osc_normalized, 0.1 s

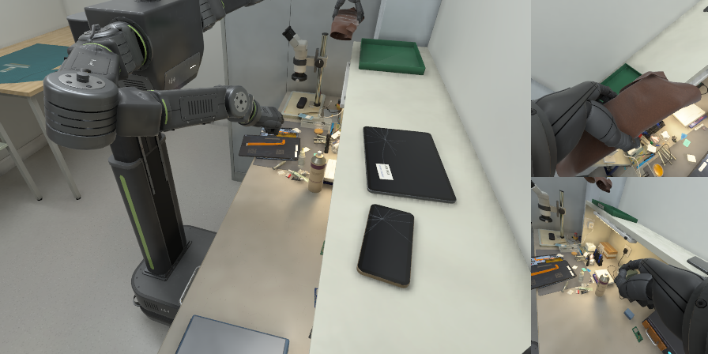R 401 -68 1083, -13 38 -92, 74 66 16, 0, tips 28 65 79, 24 92 102, 5 34 53, -8 32 49, -18 31 46. L 518 465 1253, -1 -17 -99, -100 3 1, 64, tips 15 1 104, 18 -79 105, 3 -72 105, -11 -72 102, -23 -85 88. Base. Camera 637 -788 1525, -24 75 -62, 95 32 1

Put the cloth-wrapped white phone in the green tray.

[-0.001, -0.003, 0.000, 0.000, 0.000, 0.000, 1.00, 0.000, 0.000, 0.000, 0.000, 0.000, 0.000, 0.000, 0.000, 0.000, 0.000, 0.000, 0.000, 0.000, 0.000, 0.000, 0.000, 0.000, 0.000, 0.000, 0.000, 0.000, -0.20, 0.001, 0.011, 0.006, 0.000, -0.009, 0.005, 0.000, 0.000, 0.000, 0.000, 0.000, 0.000, 0.000, 0.000, 0.000, 0.000, 0.000, 0.000]
